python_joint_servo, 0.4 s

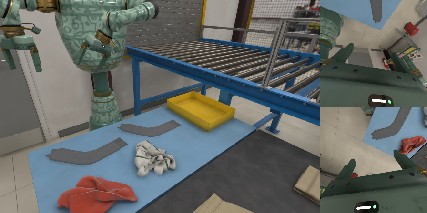R joints 100 88 -108 123 -125 100 -126, 313 -411 446, 0 0 -100, 76 65 0, 110. L joints 86 -5 -100 71 -83 68 62, 370 -176 440, -27 -46 -84, 31 -87 38, 110. Torso joints 613. Base. Camera 1200 -436 655, -69 56 -46, 62 78 3
right.servo_j([1.744, 1.530, -1.884, 2.146, -2.182, 1.739, -2.192])
right.gripper.move(0.110)
left.servo_j([1.508, -0.079, -1.749, 1.240, -1.442, 1.186, 1.080])
left.gripper.move(0.110)
torso.move(0.613)
base.move(0.000, 0.000, 0.000)

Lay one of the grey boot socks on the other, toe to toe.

right.servo_j([1.746, 1.531, -1.882, 2.147, -2.182, 1.743, -2.194])
left.servo_j([1.576, -0.116, -1.750, 1.175, -1.791, 1.519, 0.956])
torso.move(0.612)
